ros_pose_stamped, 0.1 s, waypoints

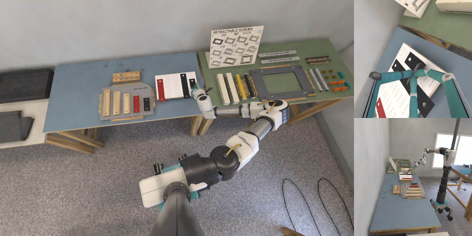R 593 -349 131, 77 -15 -62, -61 11 -78, 0, tips 0 -4 199, 4 4 199, -3 3 198. Base. Camera 27 -28 1136, 34 -10 -93, -30 -95 0
pose: {position: {x: 0.5934, y: -0.3488, z: 0.1312}, orientation: {x: -0.575, y: 0.694, z: -0.335, w: 0.275}}
gripper: {position: 0.0000}
thumb: {thumb_x: 0.0000, thumb_y: -0.0043, thumb_z: 0.1986}
index: {index_x: 0.0041, index_y: 0.0036, index_z: 0.1993}
middle: {middle_x: -0.0032, middle_y: 0.0033, middle_z: 0.1983}
base: {forward: 0.0000, left: 0.0000, turn_left: 0.000}

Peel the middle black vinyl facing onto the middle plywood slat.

pose: {position: {x: 0.6149, y: -0.3528, z: 0.1558}, orientation: {x: -0.576, y: 0.695, z: -0.333, w: 0.274}}
gripper: {position: 0.0288}
thumb: {thumb_x: 0.0000, thumb_y: 0.0154, thumb_z: 0.1900}
index: {index_x: -0.0213, index_y: -0.0124, index_z: 0.1859}
middle: {middle_x: 0.0193, middle_y: -0.0116, middle_z: 0.1864}
base: {forward: -0.0002, left: -0.0005, turn_left: 0.000}
